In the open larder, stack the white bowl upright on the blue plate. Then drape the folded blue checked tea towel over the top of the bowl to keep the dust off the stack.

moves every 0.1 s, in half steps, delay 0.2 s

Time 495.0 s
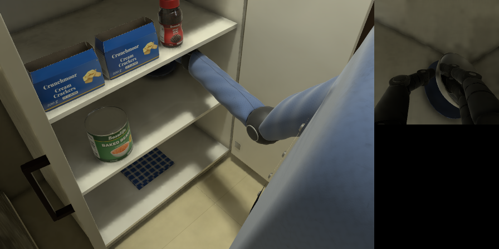C544 R447711575445559559552469579004t500486674i515514678m485512678e556672428

R500518497t500523489m500477488
R501504496
hold
hold
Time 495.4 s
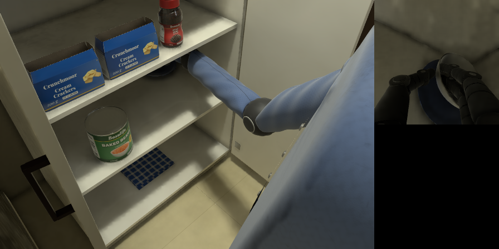C544 R446715577445558559552469579004t500486674i515514678m485512678e555670430

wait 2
R502496497504500498500
R501500496507500493500
R501504496510500490500
R500504497
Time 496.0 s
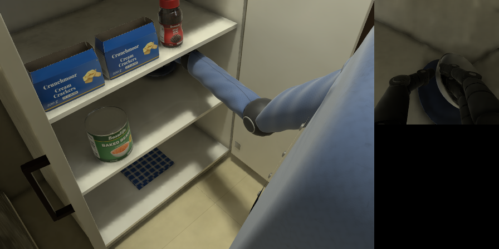C544 R446716577445558560552468579004t500486674i515514678m485512678e556671430

R501506498505500496500
R501506498
R501508498
R501508498
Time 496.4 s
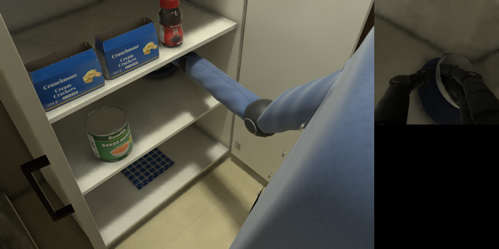C544 R446718577447558562551463578004t500486674i515514677m485512678e556671430

R501494498
hold
hold
R500494497
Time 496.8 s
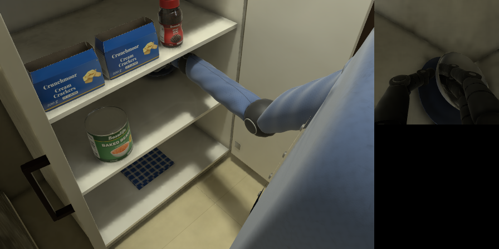C544 R447718577447558562550462578004t500486675i515513677m485512678e556671430

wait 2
R500496497500500500500t500519491i500481491m500481490
Rt500507497i500492497m500492497
Rt500499500i500501500m500501500
Rt500498500i500502500m500502500
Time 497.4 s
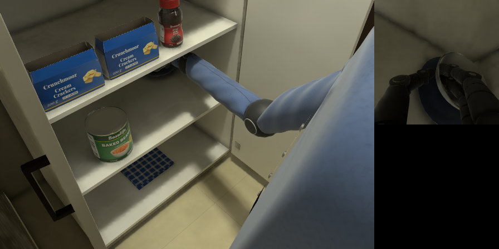C544 R446719577447558562551463578004t500485675i515513677m485512678e556671430

R501496498t500497500i500503500m500503500
Rt500496500i500503500m500504500
Rt500489501i500511500m500512500
Rt500491501i500510500
